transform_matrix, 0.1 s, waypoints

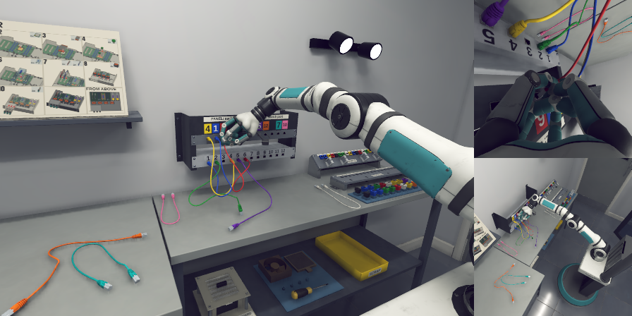R 856 99 1103, 26 70 -67, -12 71 70, 5, tips 0 0 138, -14 5 114, 10 12 147, -3 15 139, 21 7 89. Base. Camera -11 447 1308, 87 -40 -27, -41 -91 2
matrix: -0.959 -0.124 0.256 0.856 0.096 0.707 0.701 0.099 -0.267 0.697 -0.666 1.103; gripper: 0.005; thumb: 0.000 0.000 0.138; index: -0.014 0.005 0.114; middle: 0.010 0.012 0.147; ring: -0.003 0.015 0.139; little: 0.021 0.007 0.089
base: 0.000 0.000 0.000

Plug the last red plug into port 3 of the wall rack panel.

matrix: -0.956 -0.126 0.266 0.860 0.102 0.707 0.700 0.099 -0.276 0.696 -0.663 1.107; gripper: 0.000; thumb: 0.000 0.010 0.130; index: -0.018 0.006 0.108; middle: 0.006 0.000 0.142; ring: -0.002 0.002 0.132; little: 0.020 0.006 0.094
